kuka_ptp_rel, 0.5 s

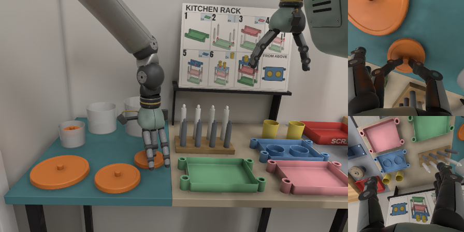R joints 127 -3 -115 108 -53 27 112, 404 75 313, 0 0 -100, 0 100 0, 126, tips 0 -75 145, 23 74 147, 0 74 147, -23 74 147. L joints 72 81 -115 114 -52 -17 -32, 309 427 32, -3 -2 -100, 86 50 -3, 10, tips 0 14 144, 23 -88 140, 0 -14 146, -23 -89 140. Torso joints 892. Base. Camera -333 287 400, 93 10 -35, 13 -99 5

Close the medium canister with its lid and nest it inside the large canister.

R: PTP_REL {A1 0.00, A2 -0.06, A3 0.00, A4 -0.09, A5 -0.01, A6 0.05, A7 -0.02}
L: PTP_REL {A1 5.13, A2 8.29, A3 6.19, A4 -0.19, A5 -9.77, A6 6.46, A7 2.96}
L: GRIP(0.0)
L: SET_index({index_x 0.0, index_y 8.2, index_z 4.1})
L: SET_ring({ring_x 0.0, ring_y 7.6, ring_z 4.2})
